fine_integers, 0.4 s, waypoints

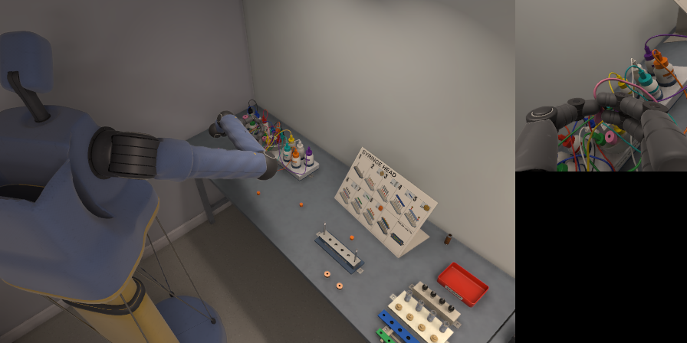R 887 -390 208, 52 -80 -30, -73 -25 -63, 0, tips 0 -12 161, 15 2 159, -15 11 161. Base. Camera -585 -845 1402, 67 24 -70, 23 -97 -10
88720,-39034,20794,15801,-18236,17577,0,0,-1236,16121,1517,184,15858,-1517,1145,16112,0,0,0

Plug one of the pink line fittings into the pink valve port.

92388,-37853,21296,17941,-11452,16447,0,0,1167,14119,1517,-1191,14863,-1517,-1060,14882,8,3,4
